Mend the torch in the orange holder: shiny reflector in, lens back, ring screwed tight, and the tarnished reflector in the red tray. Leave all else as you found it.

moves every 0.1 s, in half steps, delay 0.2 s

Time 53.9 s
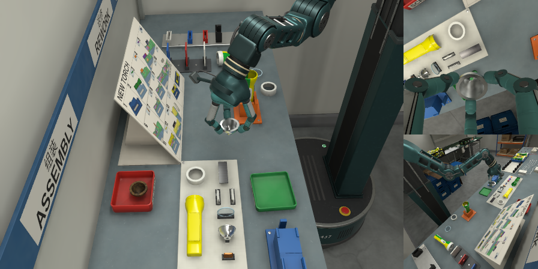C546 R511665427500600499585500552045t500471652i528516652m473516652e570626483

B445505418
B446505421
B448504426
B451504430
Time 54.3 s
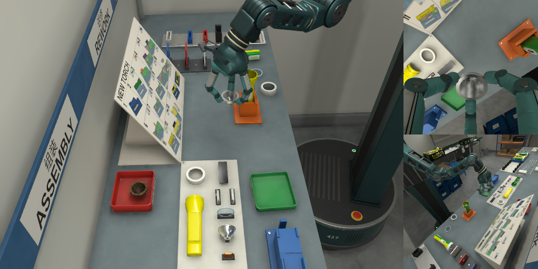C546 R514665455500600499596500529045t500471652i528516652m473516652e585626495

B455503434
R498502499 B459503440
B464503448
B469502454
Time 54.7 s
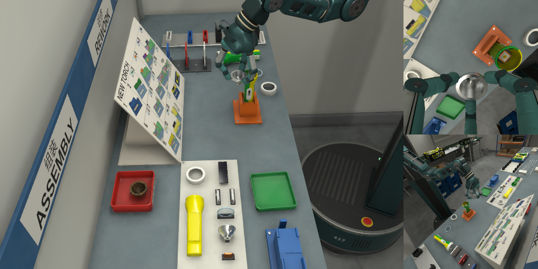C546 R523665476500600500600500510045t500471652i528516652m473516652e599626501

R498500499 B474502464
B480501472
R498502499 B486501480
B493501489
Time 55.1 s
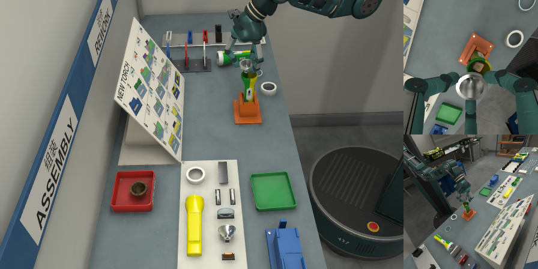C546 R529665488500600500600500498045t500471652i528516652m473516652e608626504

R498502499500498500500
hold
hold
hold
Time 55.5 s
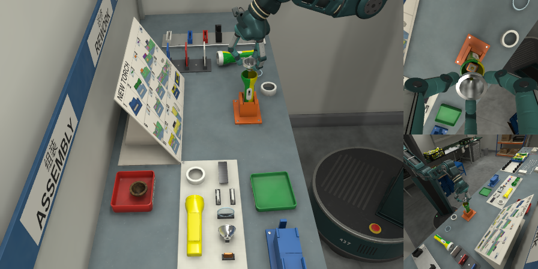C546 R530666488500600500600500497045t500471652i528516652m473516652e610626503

hold
hold
hold
hold
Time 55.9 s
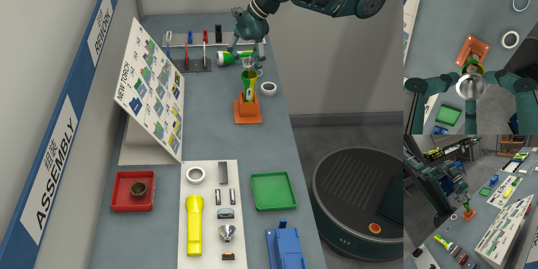C546 R530666489500600500600500497045t500471652i528516652m473516652e609626504

R501514502 B500500500
R502526501
R504534501
R502532499
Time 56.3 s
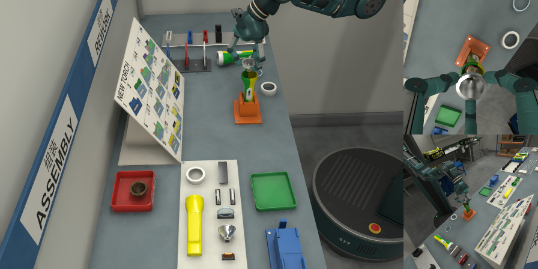C546 R530668489500600500600500497045t500471652i528516652m473516652e610627504

R500530500
R500526500
R500520500
R500510500
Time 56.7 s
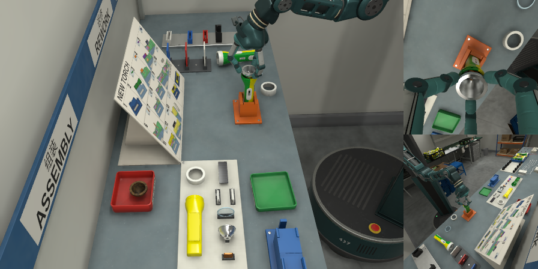C546 R530675489500600500600500497045t500471652i528516652m473516652e611628504

R500504500
hold
hold
Rt500503499i495498499m506497498
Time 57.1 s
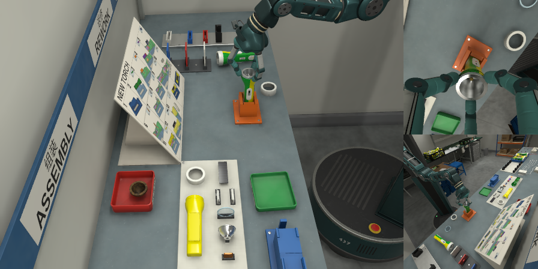C546 R530676489500600500600500497045t500471652i528516652m473516652e612628504

Rt500501500i498499500m502499500
Rt500499500i501500500m499500500
R500498500t500499500i501501500m499501500
R500486500t500498500i502501500m498501500
R501472502t500498500i502501500m498501500
R503468512500502500500t500493500i505503500m495503500
R507474525500506500500t500489500i508505500m492505500
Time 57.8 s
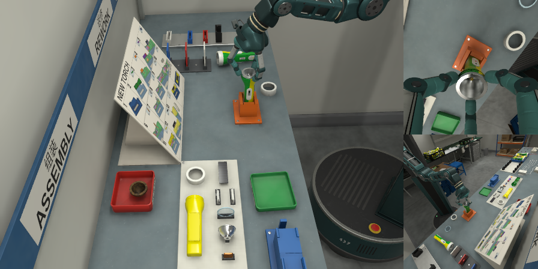C546 R530674489500600500600500497050t500469652i529517652m471517652e611628504

R514484552500512500500i506504500
R519492578500518500500
R523498595500520500500t500498500
R525498603500522500500
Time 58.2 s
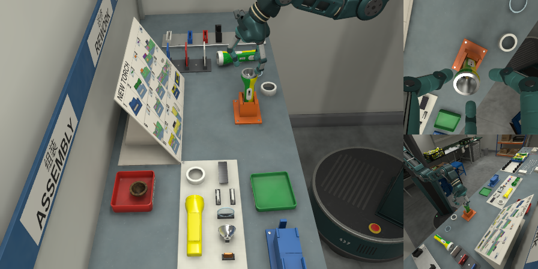C546 R532670497499600500600501490068t500458652i536521652m463521653e613630508

R528500604499522498500
R527500602501522498500
R523502593502522499500
R520506584502520499500
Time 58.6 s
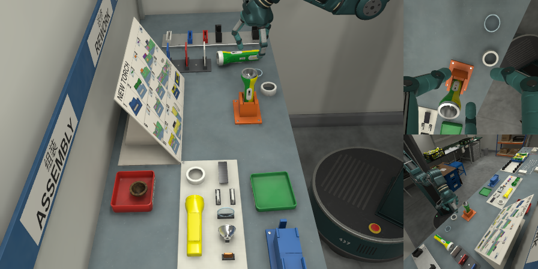C546 R538669518500600499597500475069t500457652i537521652m462522652e618634517

R516520568500516500500
R514538554500512500500
R511566543500508500500
R509588535502506499500
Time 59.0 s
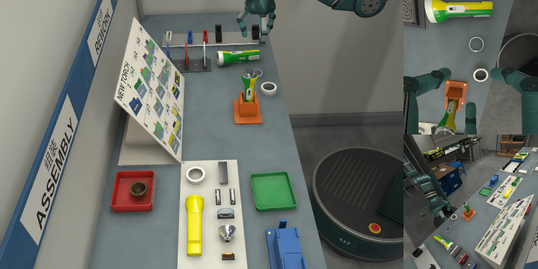C546 R542672535500600499593500462069t500457652i537521652m462522652e621636523

R506600523502506499500
R502602514
R502600508
R502592506
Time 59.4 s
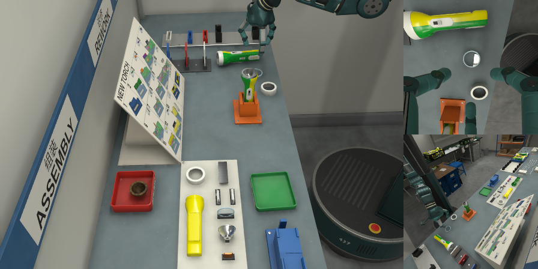C546 R543691541500600500591500458069t500457652i537521652m462522652e624637524

R501570502
R500544500
R500520500
hold
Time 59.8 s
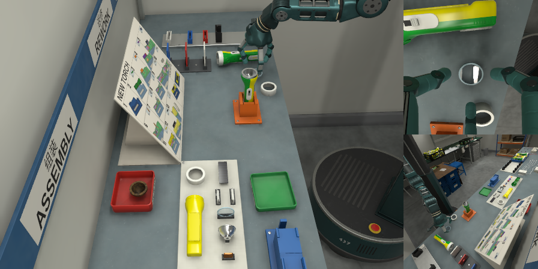C546 R543708542500600500591500458069t500457652i537521652m462522652e623637525

hold
R500510500t500503500i498499500m502499500
R502520501t500505500i496498500m504497500
R501524502t500505500
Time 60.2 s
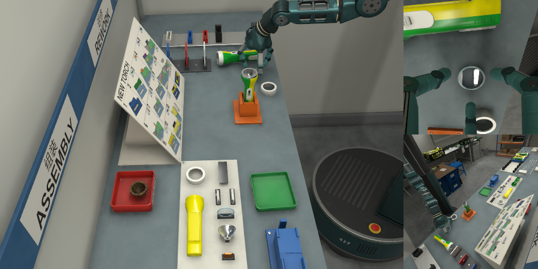C546 R543710542500600500591500458069t500457652i537521652m462522652e623637525

R500524500t500505500i496498500m504497500
R500518500t500505500i496498500m504497500
R500510500t500505500i496498500m504497500
R500506500500502500500t500505500i496498500m504498500
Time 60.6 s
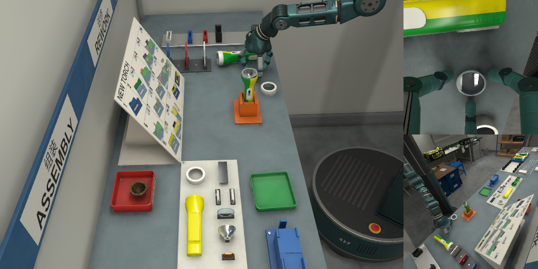C546 R544715543500600500591500458059t500463652i533519652m467519652e621636525

Rt500505500i496498500m504497500
R501506502500500500500t500505500i496498500m504497500
Rt500505500i496498500m504497500
Rt500505500i496498500m504497500
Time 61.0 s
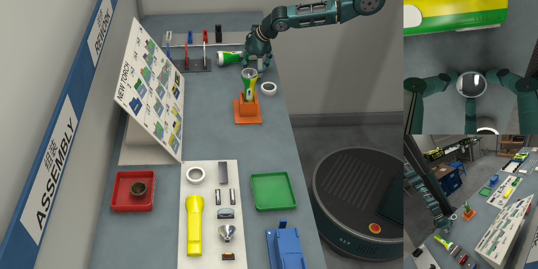C546 R544715542500600500590500457050t500470652i530517652m469518652e621635525

Rt500500499i501500500m504497500
Rt500502499i499499499m502499499
R502504499t500505498i494497498m506497498
R502488499t500506498
R502464499
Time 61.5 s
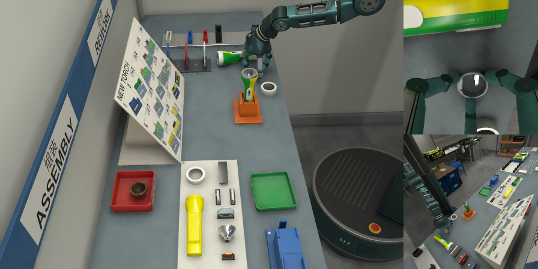C546 R543715543500600500590500457046t500472652i529517652m472516652e621635525

R500432500t500505499
R501408498
R499392496
R498390492499498498500
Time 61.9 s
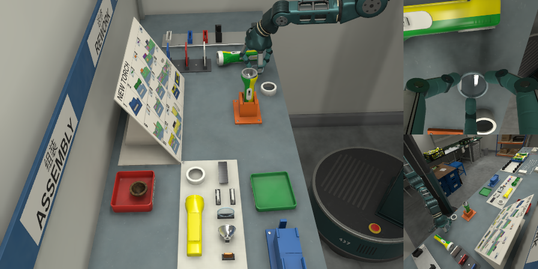C546 R544705543499600500590501457045t500473652i529516652m472516652e625638524

R494388485499496498500
R494392477500494500500
R491406467500492500500
R488422456499490498500
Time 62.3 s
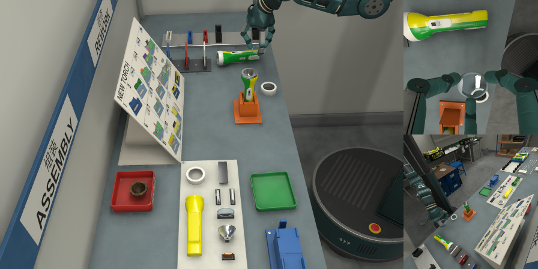C546 R543682540499600500591501459045t500473653i529516652m472516652e623637523

R485452444499488498500
R483478434499486498500
R480494418499482498500
R476498401500478500500
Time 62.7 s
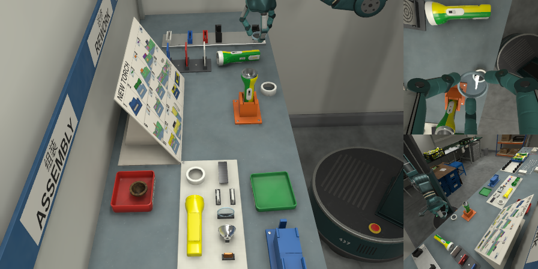C546 R541668530499600500594501466045t500473653i529516652m472516652e618634520

R473500391500476500500
R473500391498476501500
R474500395498478501500
R477500405498480501500
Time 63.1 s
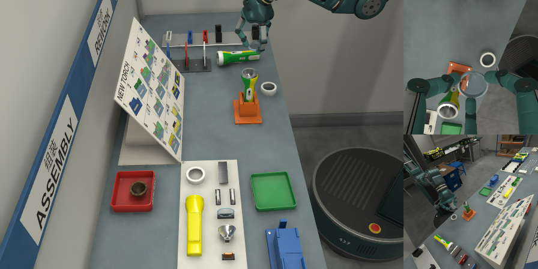C546 R535668509500600500598500482045t500473653i529516652m472516652e614631511

R482500426500484500500
R487500452501490502500
R494500477
R498498494498498501500
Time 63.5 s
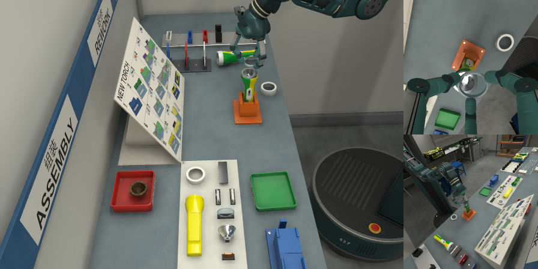C546 R531668491500600500600500495045t500473653i529516652m472516652e611627504

hold
R501500502
R500502500
R498510499
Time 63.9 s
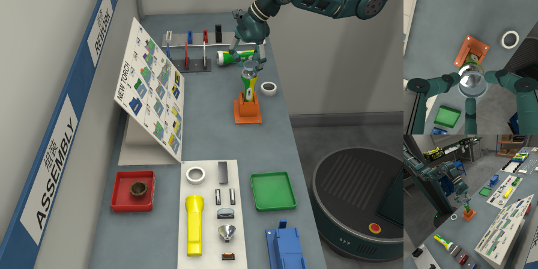C546 R531667489500600500600500496045t500473653i529516652m472516652e610627504

R495520497
R498522499
R498522501
R500518500
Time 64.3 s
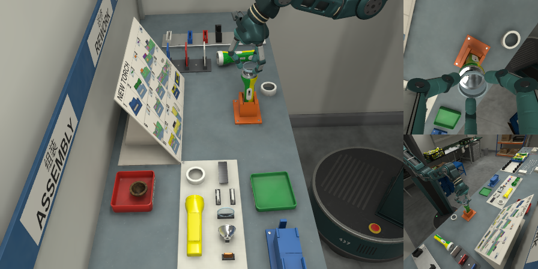C546 R530670489500600500600500496045t500473653i529516652m472516652e610627504

R500510500
R500504500
hold
hold
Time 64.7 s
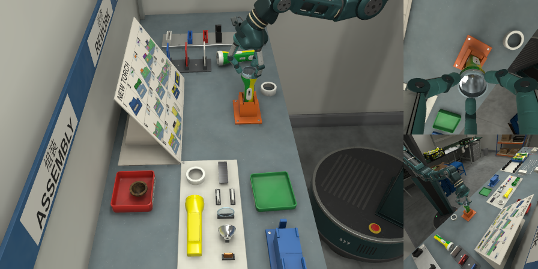C546 R530673489500600500600500496045t500473653i529516652m472516652e611627504

Rt500504499i496497499m504499499
Rt500501500i499499500m501500500
Rt500499500i501500500m499500500
R500498500t500499500i501501500m499501500
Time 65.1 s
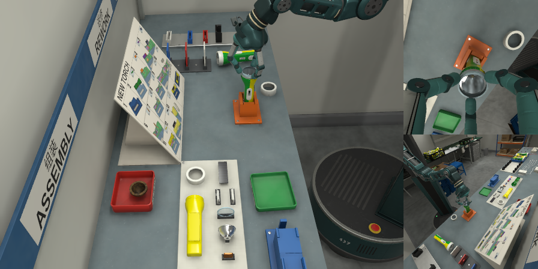C546 R530673489500600500600500496046t500472653i529517652m472516652e611627504

R500486500t500498500i502501500m498501500
R502472501t500497500i502501500m498501500
R509468510500502500500t500491500i505503500m495503500
R519474524500504500500t500487500i510506500m491505500
R537484544500510500500t500485499i512507500m488507500
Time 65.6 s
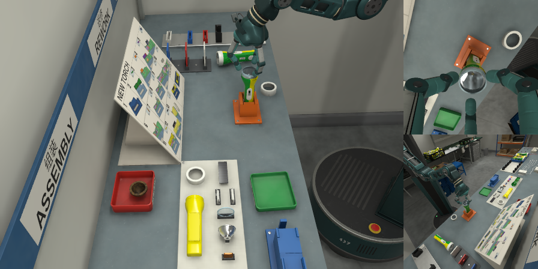C546 R530669490500600500600500496053t500468653i532518652m469518652e611627504

R552492565500514500500i508505500m492505500
R561498575500516500500t500495500i503502500m496502500
R558500571500514500500i499500500
R549514561501512498500
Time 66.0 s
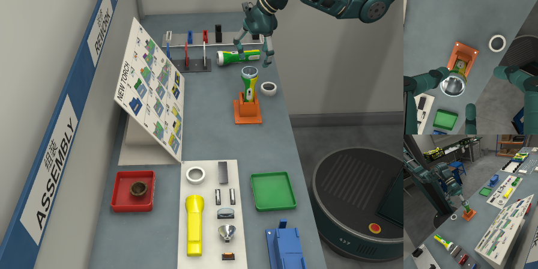C546 R540667502499600499599501487079t500453652i542524652m459524652e619634510

R540532547501510498500
R531560537501508498500
R525584531500506500500
R518598522500504500500
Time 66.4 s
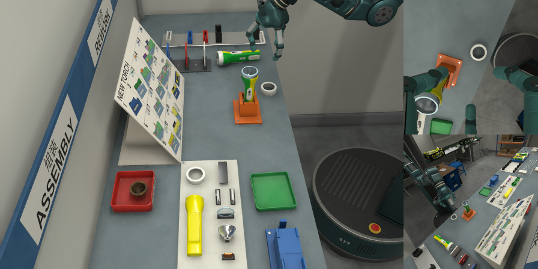C546 R549673513500600500598500479078t500453653i541524652m459524652e628640514

R512604515
R506604509500502500500
R503594503
R500570500
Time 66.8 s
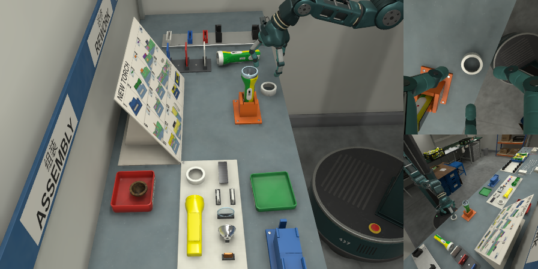C546 R552695516500600500597499477078t500453653i541524652m459524652e635643516

R500548500
R500522500
R500506500
hold
